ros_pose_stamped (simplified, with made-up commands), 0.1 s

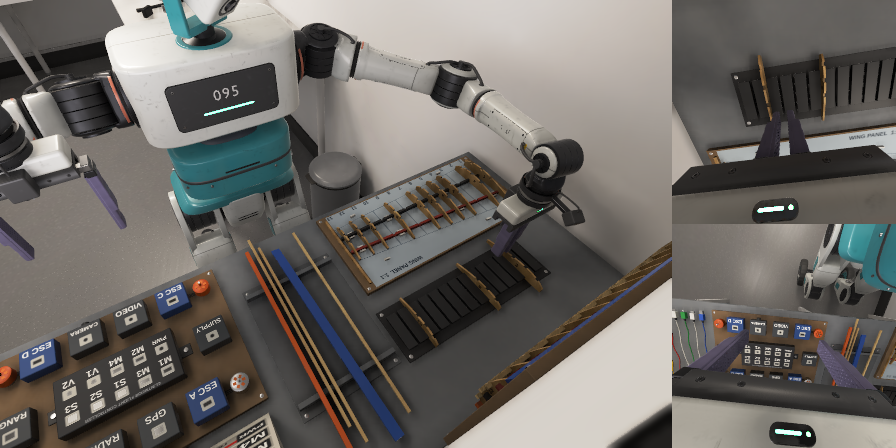R 270 -316 1052, 0 0 -100, 0 100 0, 128. L 543 448 859, -1 -1 -100, 4 -100 1, 13. Base. Camera 799 -117 1535, -56 30 -77, 47 88 1
right_pose: {position: {x: 0.2696, y: -0.3157, z: 1.0516}, orientation: {x: 0.000, y: 1.000, z: 0.000, w: 0.000}}
right_gripper: {position: 0.1280}
left_pose: {position: {x: 0.5428, y: 0.4481, z: 0.8588}, orientation: {x: 1.000, y: 0.020, z: -0.003, w: 0.006}}
left_gripper: {position: 0.0133}
base: {forward: 0.0000, left: 0.0000, turn_left: 0.000}

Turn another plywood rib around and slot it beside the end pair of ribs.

right_pose: {position: {x: 0.2695, y: -0.3158, z: 1.0516}, orientation: {x: 0.000, y: 1.000, z: 0.000, w: 0.000}}
left_pose: {position: {x: 0.5608, y: 0.4722, z: 0.8540}, orientation: {x: 1.000, y: 0.020, z: 0.001, w: 0.001}}
base: {forward: 0.0001, left: 0.0000, turn_left: 0.000}
